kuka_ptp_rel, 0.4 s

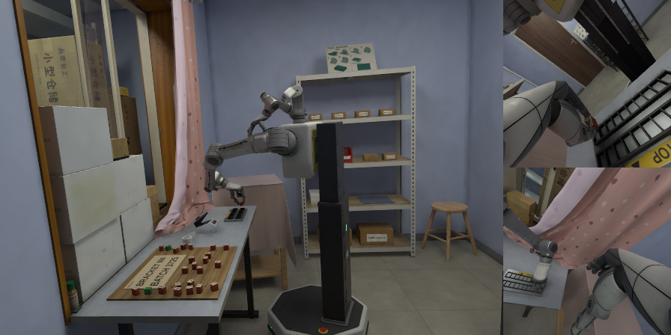R joints 88 90 -42 133 -84 93 -113, 407 -242 483, 0 0 -100, 100 0 0, 104, tips 9 -10 133, 25 112 135, 7 113 135, -11 113 131. L joints 85 12 -121 56 -8 69 36, 506 -125 75, -14 -28 -95, 92 31 -23, 8, tips 16 -34 134, 17 -67 135, 7 -49 68, -11 -46 60. Torso joints 732. Base. Camera -474 1725 598, 43 -89 -14, -90 -42 -7

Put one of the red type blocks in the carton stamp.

L: PTP_REL {A1 -0.25, A2 -0.22, A3 -0.15, A4 -0.54, A5 -0.08, A6 0.38, A7 -0.27}
L: GRIP(0.0)
